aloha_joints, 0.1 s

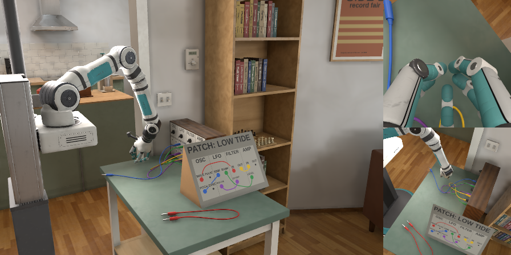R joints -23 62 97 61 40 -28, 474 331 84, -24 51 -83, 96 1 -27, 21, tips 0 -14 147, 16 -5 147, 9 13 147, -15 21 146, -25 -8 147. Torso joints 795. Base. Camera -113 -1311 735, 48 83 -27, 86 -50 -1
[-0.403, 1.076, 1.693, 1.060, 0.702, -0.481, 0.13, 0.000, -0.014, 0.147, 0.016, -0.005, 0.147, 0.009, 0.013, 0.147, -0.015, 0.021, 0.146, -0.025, -0.008, 0.147, 0.795, 0.000, 0.000, 0.000]

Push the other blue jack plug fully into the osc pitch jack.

[-0.394, 1.103, 1.679, 1.007, 0.782, -0.585, 0.14, 0.000, -0.014, 0.147, 0.016, -0.005, 0.147, 0.010, 0.013, 0.147, -0.015, 0.021, 0.146, -0.025, -0.008, 0.147, 0.796, 0.000, 0.000, 0.000]
